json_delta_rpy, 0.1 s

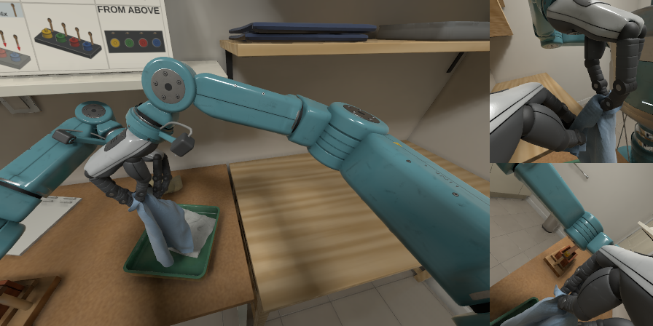R 418 148 311, -1 10 -100, -13 99 10, 0, tips 14 36 124, 20 48 124, 4 47 125. L 471 133 265, -61 -8 -79, 11 98 -18, 0, tips 16 -37 126, 21 -52 126, 5 -50 127. Base. Head -12 38. Camera 178 -18 552, 77 -16 -62, -21 -98 0

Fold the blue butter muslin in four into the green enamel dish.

{"right": {"position": {"x": 1.2, "y": -1.1, "z": -1.7}, "rotation": {"roll": -0.1, "pitch": 0.0, "yaw": -0.8}}, "left": {"position": {"x": 1.8, "y": -1.4, "z": -0.4}, "rotation": {"roll": -1.1, "pitch": -1.1, "yaw": 0.2}}}
